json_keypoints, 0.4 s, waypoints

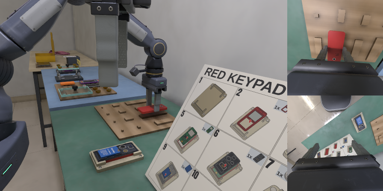R 443 -43 287, 0 0 -100, 0 100 0, 110. L 524 415 54, 0 0 -100, -47 88 0, 49. Base. Camera 481 -317 336, 1 95 -31, 100 0 3
{"right": {"points": [443.5, -42.4, 407.2, 443.2, -107.6, 287.3, 443.2, 22.4, 287.1]}, "left": {"points": [523.5, 415.2, 174.4, 507.6, 445.5, 54.3, 540.1, 384.2, 54.5]}, "base": [0.0, 0.0, 0.000]}

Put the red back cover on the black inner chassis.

{"right": {"points": [443.6, -42.9, 407.1, 443.3, -108.0, 287.2, 443.3, 22.0, 287.1]}, "left": {"points": [466.6, 276.6, 180.1, 451.2, 306.1, 60.0, 482.7, 246.8, 60.2]}}
